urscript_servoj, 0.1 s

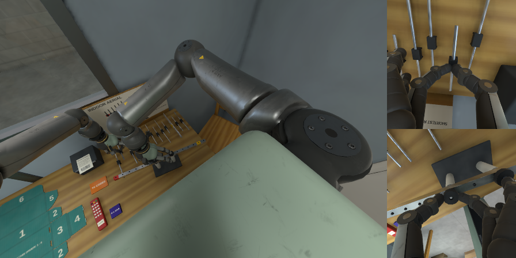R joints 90 9 -112 106 -71 -5 -57, 405 -12 134, -2 -4 -100, -46 -89 4, 22, tips 0 -21 145, 23 83 142, 0 18 146, -23 84 142. L joints 80 16 -111 61 -63 5 48, 612 127 63, -1 -6 -100, -1 100 -6, 0, tips 0 9 144, 23 -78 145, 0 -7 147, -23 -78 145. Torso joints 828. Base. Camera 112 -40 761, 43 -32 -84, -59 -81 0
servoj([1.5655, 0.1566, -1.9545, 1.8432, -1.2407, -0.0900, -0.9887]) # right
rq_move(211) # right
set_thumb([0.000, -0.021, 0.145]) # right
set_index([0.023, 0.083, 0.142]) # right
set_middle([0.000, 0.018, 0.146]) # right
set_ring([-0.023, 0.084, 0.142]) # right
servoj([1.3956, 0.2733, -1.9289, 1.0565, -1.0967, 0.0847, 0.8316]) # left
rq_move(255) # left
set_thumb([0.000, 0.009, 0.144]) # left
set_index([0.023, -0.078, 0.145]) # left
set_middle([0.000, -0.007, 0.147]) # left
set_ring([-0.023, -0.078, 0.145]) # left
set_torso([0.828])
set_base([0.000, 0.000, 0.0000])

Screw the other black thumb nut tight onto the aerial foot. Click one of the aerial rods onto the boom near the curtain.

servoj([1.5661, 0.1707, -1.9478, 1.8400, -1.2335, -0.0697, -0.5313]) # right
rq_move(242) # right
set_thumb([0.000, -0.017, 0.144]) # right
set_index([0.023, 0.084, 0.142]) # right
set_middle([0.000, 0.011, 0.144]) # right
servoj([1.4019, 0.2774, -1.9259, 1.0651, -1.1023, 0.0847, 0.8348]) # left
set_thumb([0.000, -0.010, 0.134]) # left
set_middle([0.000, 0.020, 0.130]) # left
set_ring([-0.023, -0.078, 0.144]) # left
set_torso([0.825])
set_base([0.000, 0.000, 0.0003])
